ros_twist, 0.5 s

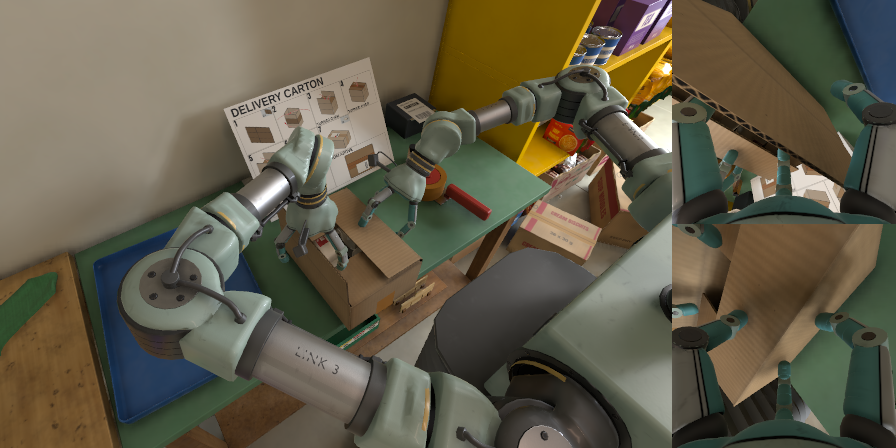R 479 15 93, -1 68 -74, 2 -74 -68, 82, tips 0 -53 146, 41 24 146, -40 24 146. L 477 180 138, 0 0 -100, 25 97 0, 114, tips 0 65 147, 57 -33 147, -56 -33 146. Base. Camera 103 377 733, 52 -35 -78, -57 -82 -2

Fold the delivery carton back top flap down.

right_twist: {linear: {x: -0.002, y: -0.001, z: -0.001}, angular: {x: 0.00, y: 0.00, z: 0.00}}
right_gripper: {position: 0.092}
right_thumb: {thumb_x: 0.000, thumb_y: -0.003, thumb_z: -0.001}
right_index: {index_x: 0.004, index_y: 0.002, index_z: 0.001}
right_middle: {middle_x: -0.004, middle_y: 0.002, middle_z: 0.001}
left_twist: {linear: {x: -0.071, y: -0.001, z: 0.067}, angular: {x: 0.00, y: 0.00, z: 0.28}}
left_gripper: {position: 0.077}
left_thumb: {thumb_x: 0.000, thumb_y: -0.021, thumb_z: 0.000}
left_index: {index_x: -0.033, index_y: 0.019, index_z: 0.000}
left_middle: {middle_x: 0.036, middle_y: 0.020, middle_z: 0.000}
cmd_vel: {linear: {x: 0.000, y: 0.000}, angular: {z: 0.000}}
